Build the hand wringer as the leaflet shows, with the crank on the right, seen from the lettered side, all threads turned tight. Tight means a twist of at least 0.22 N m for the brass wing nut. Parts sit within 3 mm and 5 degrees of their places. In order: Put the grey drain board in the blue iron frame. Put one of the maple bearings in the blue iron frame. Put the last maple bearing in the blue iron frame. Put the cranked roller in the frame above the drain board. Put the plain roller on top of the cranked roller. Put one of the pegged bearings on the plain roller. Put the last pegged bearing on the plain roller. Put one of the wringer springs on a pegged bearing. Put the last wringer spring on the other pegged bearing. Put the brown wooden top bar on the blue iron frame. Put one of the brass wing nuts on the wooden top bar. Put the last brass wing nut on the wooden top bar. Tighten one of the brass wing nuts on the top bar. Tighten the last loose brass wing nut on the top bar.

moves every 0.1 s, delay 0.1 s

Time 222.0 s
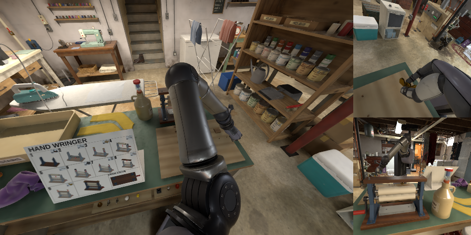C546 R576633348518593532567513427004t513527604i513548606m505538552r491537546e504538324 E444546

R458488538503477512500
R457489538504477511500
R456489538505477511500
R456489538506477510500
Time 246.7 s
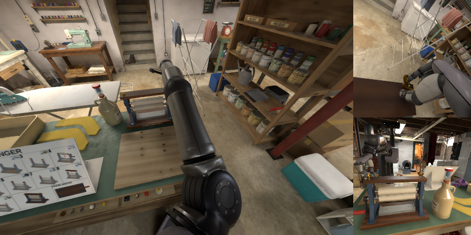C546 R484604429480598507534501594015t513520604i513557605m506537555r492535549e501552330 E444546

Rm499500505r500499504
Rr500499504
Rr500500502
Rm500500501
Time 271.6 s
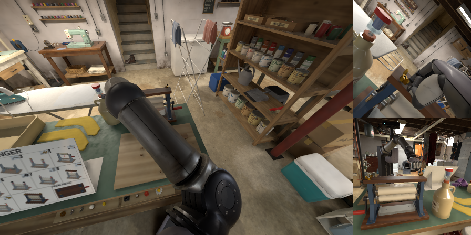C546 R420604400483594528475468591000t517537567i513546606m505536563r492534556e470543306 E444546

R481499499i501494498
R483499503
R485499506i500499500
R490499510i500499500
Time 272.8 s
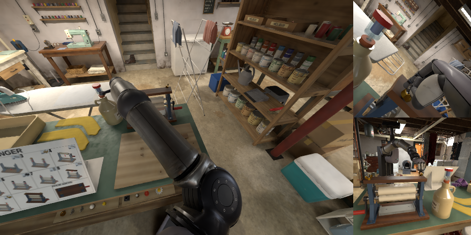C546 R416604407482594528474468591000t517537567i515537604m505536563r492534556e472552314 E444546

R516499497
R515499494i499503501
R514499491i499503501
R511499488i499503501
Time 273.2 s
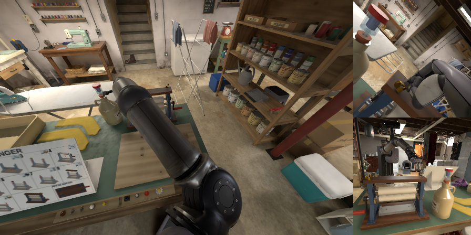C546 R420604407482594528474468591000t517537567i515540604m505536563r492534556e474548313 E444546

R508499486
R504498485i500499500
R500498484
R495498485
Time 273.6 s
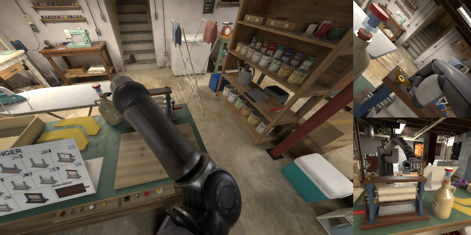C546 R422604403482594528474468591000t517537567i514545606m505536563r492534556e473544310 E444546

R491499487i501494498
R488499490i501493498
R486499493i501493498
R484498496i501493498
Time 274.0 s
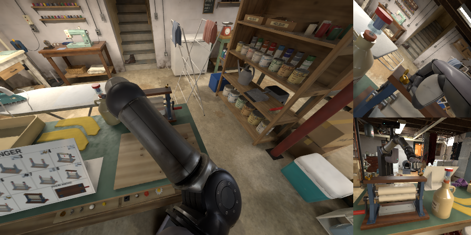C546 R420604400483594528474468591000t517537567i514544606m505536563r492534556e471543307 E444546

R484499499i501495498
R484498502
R486499506i500499499
R490499509i499502501
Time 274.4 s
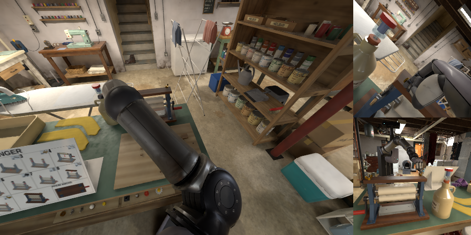C546 R416604400483594528474468591000t517537567i515536603m505536563r492534556e469546307 E444546

R494499512i499503501
R498499513i499504501
R501499512
R502499509i499505501
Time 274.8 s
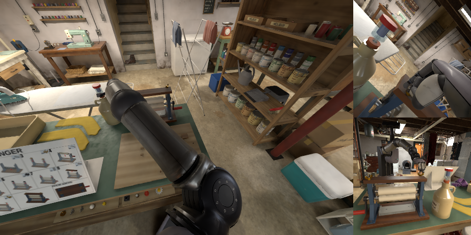C546 R414604403482594528474468591000t517537567i515536603m505536563r492534556e470551311 E444546

Ri499505502
R502499502i499506502
hold
Ri499504501
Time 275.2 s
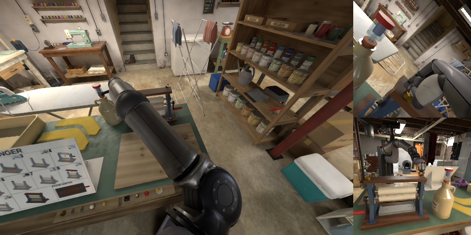C546 R414604406482594528474468591000t517537567i515538604m505536563r492534556e471553313 E444546

hold
Ri499504501
R504498501
R508498504
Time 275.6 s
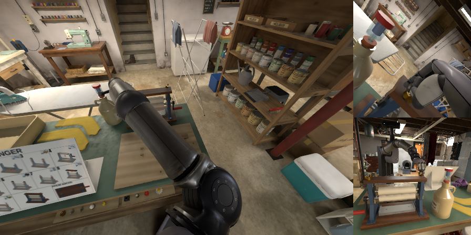C546 R414604406482594528474468591000t517537567i515538604m505536563r492534556e471553313 E444546

R512499504i499505501
R514499503
R515499500i499505501
R516499497i499506501
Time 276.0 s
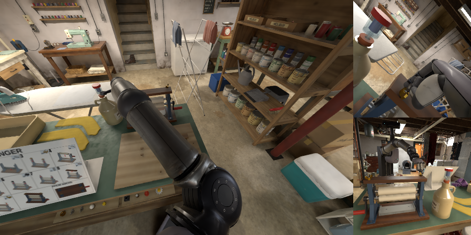C546 R417604407482594528474468591000t517537567i515538604m505536563r492534556e472552314 E444546

R515499493i499506501
R513499490
R510499487
R507499485
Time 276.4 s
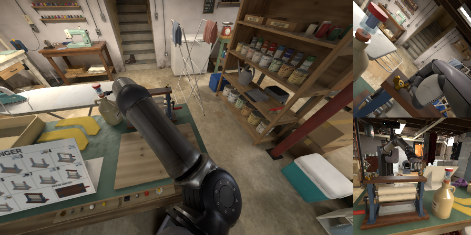C546 R421604406482594528474468591000t517537567i514542605m505536563r492534556e473547312 E444546

R503499484
R499499484i500501499
R494499485i500500499
R490499487i500500499
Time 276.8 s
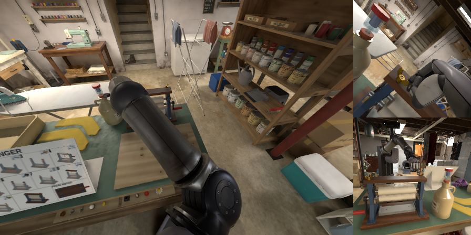C546 R422604402482594528474468591000t517537567i514544606m505536563r492534556e472543308 E444546

R487499490i500499499
R485499493
R484499497i500500499
R485499500
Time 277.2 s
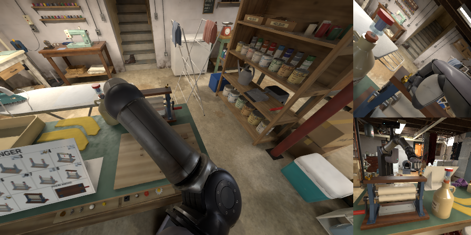C546 R419604400483594528474468591000t517537567i514541605m505536563r492534556e470544306 E444546

R485499504i499503500
R486499507i499504500
R490499510
R494499512
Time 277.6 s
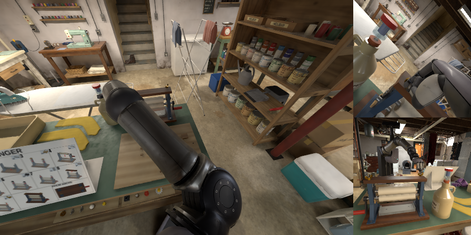C546 R415604401483594528474468591000t517537567i515538604m505536563r492534556e469548308 E444546

R500499513i499505501
R504499513i499507501
R508499512i499507502
R511499509i498508502
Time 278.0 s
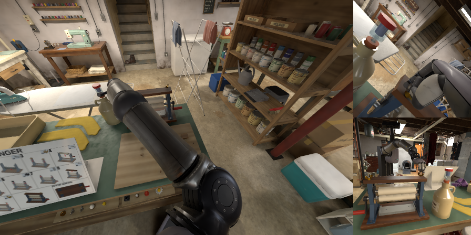C546 R414604405482594528474468591000t517537567i515538604m505536563r492534556e470552312 E444546

R513499506i498509502
R515499502i498509502
R516499499i498510502
R516499496
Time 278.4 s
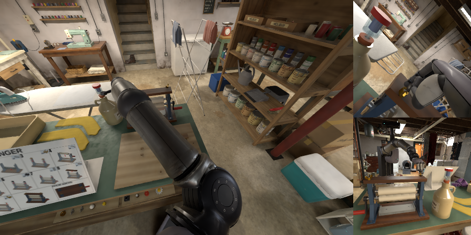C546 R417604407482594528474468591000t517537567i514541605m505536563r492534556e472551313 E444546

R514499492i499506501
R511499489i499504500
R508499486i499503500
R504499485
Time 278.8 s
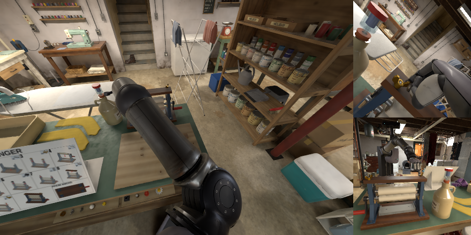C546 R421604406482594528474468591000t517537567i513547606m505536563r492534556e473547312 E444546

R500499484
R497499485
R492499486i500501499
R489499489i500500499
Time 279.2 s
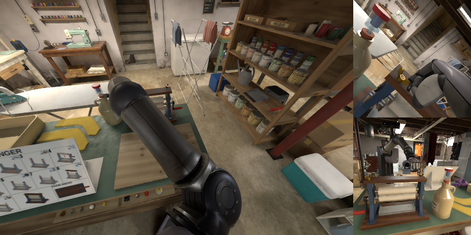C546 R422604402482594528474468591000t517537567i513548607m505536563r492534556e472543308 E444546

R486499492i500499499
R484499495i500498499
R480499498i500497499
R478499500i501497498
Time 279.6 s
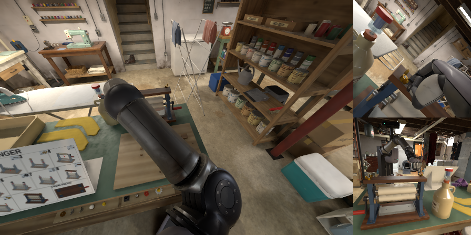C546 R419604400483594528474468591000t517537567i513547606m505536563r492534556e469544306 E444546

R476500502i501496498
R476500506i500500499
R487501511
R499499514i500501500
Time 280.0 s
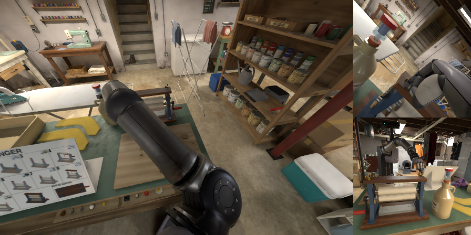C546 R415604401483594528474468591000t517537567i515538604m505536563r492534556e469548308 E444546

R504498512i500501500
R505498509
R505499506
R505499505i499503501
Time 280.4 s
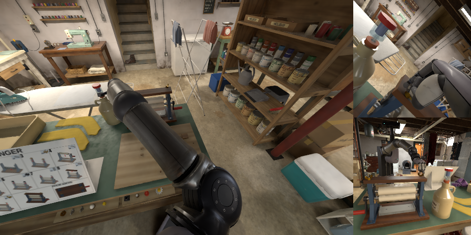C546 R414605405482594528474468591000t517537567i515537603m505536563r492534556e470552312 E444546

R507499504i499504501
R508499504i499505502
R508499503
R509499503i499506502
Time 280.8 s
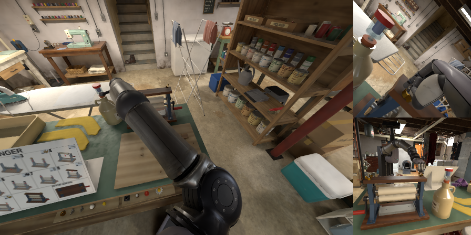C546 R415605406482594528474468591000t517537567i515536603m505536563r492534556e471552313 E444546

Ri499507502
R507499502i498508502
hold
hold
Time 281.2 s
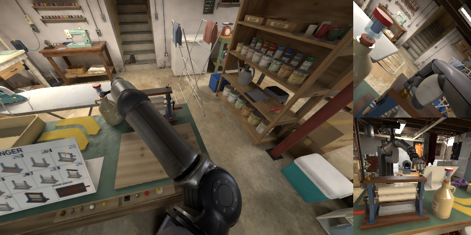C546 R416604407482594528473468591000t517537567i515537604m505536563r492534556e472552313 E444546

R503498501
R500498500
R498498499i498508502
R496497499
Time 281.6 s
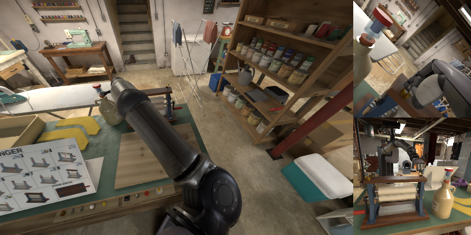C546 R416604407482594528474468591000t517537567i515538604m505536563r492534556e472552313 E444546

R496492499i498509502
R496486498i498509502
R498478498i499505501
R499473497i500499500
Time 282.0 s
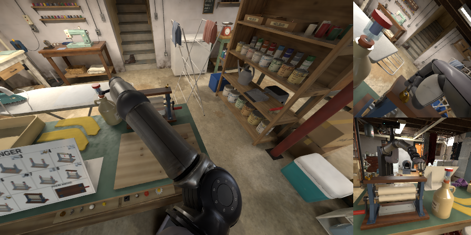C546 R415603407482594528474468591000t517537567i514543605m505536563r492534556e471553313 E444546

R504474493i501497499
R509479487
R516483476
R523483466
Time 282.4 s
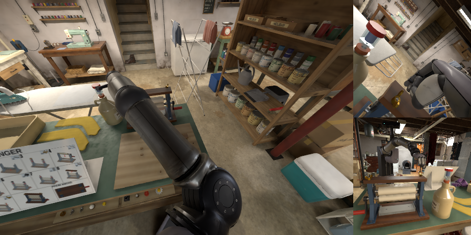C546 R415596405482594528474468591000t517537567i515541605m505536563r492534556e472548311 E444546

R529483459i500499500
R532482456
R530485461
R525488468
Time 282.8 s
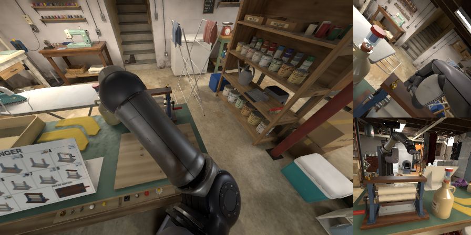C546 R423591395482594528474467591000t517537567i515540605m505536563r492534556e474533301 E444546

R516492479
hold
R503498494
hold
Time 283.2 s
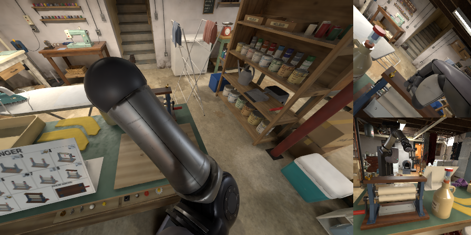C546 R429588387482594528474468591000t517537567i515540605m505536563r492534556e477525293 E444546

R500499498
hold
Ri500501500
Rt500500507i499508502m500500503
Rt499493525i499524504m499502517r500499511
Rt496472536i499535503m498519535r499507531
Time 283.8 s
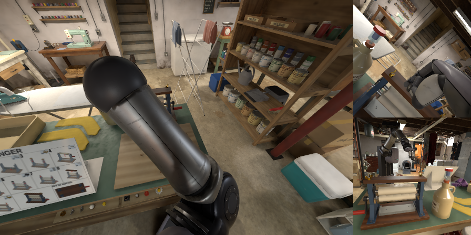C546 R429588387482594528474468591000t517537568i515540604m505536563r492534556e477525293 E444546

Rt496457530i502539500m498546539r497537545
Rt497460515i501531496m499546526r497552537
Rt498473501i502520496m500534509r499546517
Ri503510497m500518500r500525502
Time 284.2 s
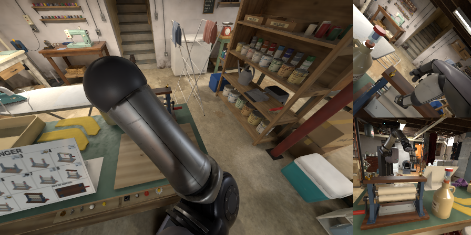C546 R429588387482594528474468591061t513501606i515579607m503572605r490560601e477525293 E444546

Rr500513498
hold
Rt500499500
hold
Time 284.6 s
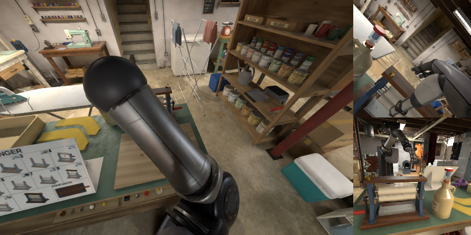C546 R429588387482594528474468591081t512490603i518586605m503589605r489589603e477525293 E444546

Ri500504499
hold
hold
hold
hold
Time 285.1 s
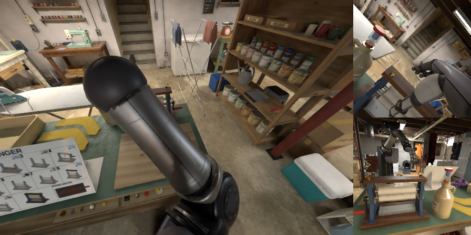C546 R429588387482594528474468591081t512489603i518588605m503589605r489590602e477525293 E444546

hold
hold
hold
hold
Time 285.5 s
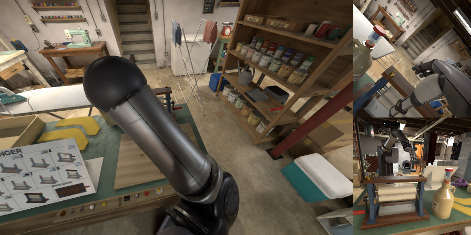C546 R429588387482594528474468591081t512489603i518588604m503589605r489590602e477525293 E444546

hold
hold
hold
hold
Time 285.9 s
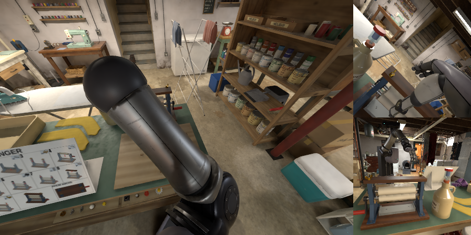C546 R429588387482594528474468591081t512489603i518588604m503589605r489590602e477525293 E444546

done
